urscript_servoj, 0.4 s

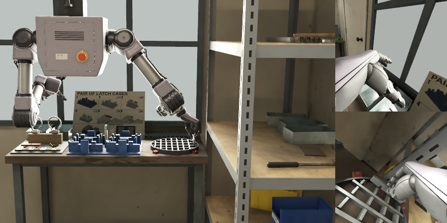R joints -25 39 105 -3 -88 101, 272 -565 65, -7 -5 -100, 4 -100 5, 0, tips 14 41 124, 21 55 126, 5 55 125, -12 42 56, -28 40 51. L joints -19 0 140 157 55 -105, 450 199 256, 75 -25 -61, -46 -86 -22, 96, tips 15 12 123, 26 -105 124, 5 -106 125, -16 -106 122, -40 -102 103. Torso joints 543. Base. Camera -1845 -381 589, 98 -2 -18, -2 -100 1
servoj([-0.4332, 0.6734, 1.8381, -0.0582, -1.5361, 1.7670]) # right
rq_move(255) # right
set_thumb([0.014, 0.041, 0.124]) # right
set_index([0.021, 0.055, 0.126]) # right
set_middle([0.005, 0.055, 0.125]) # right
set_ring([-0.012, 0.042, 0.056]) # right
set_little([-0.028, 0.040, 0.051]) # right
servoj([-0.3365, -0.0076, 2.4424, 2.7393, 0.9585, -1.8308]) # left
rq_move(0) # left
set_thumb([0.015, 0.012, 0.123]) # left
set_index([0.026, -0.105, 0.124]) # left
set_middle([0.005, -0.106, 0.125]) # left
set_ring([-0.016, -0.106, 0.122]) # left
set_little([-0.040, -0.102, 0.103]) # left
set_torso([0.543])
set_base([0.000, 0.000, 0.0000])

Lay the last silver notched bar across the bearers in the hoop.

servoj([-0.4344, 0.6677, 1.8261, -0.0631, -1.5255, 1.7655]) # right
set_thumb([0.022, 0.082, 0.099]) # right
set_index([0.019, 0.029, 0.113]) # right
set_middle([0.005, 0.034, 0.113]) # right
set_ring([-0.011, 0.042, 0.057]) # right
set_little([-0.027, 0.040, 0.051]) # right
servoj([-0.3371, -0.0105, 2.4421, 2.7373, 0.9568, -1.8321]) # left
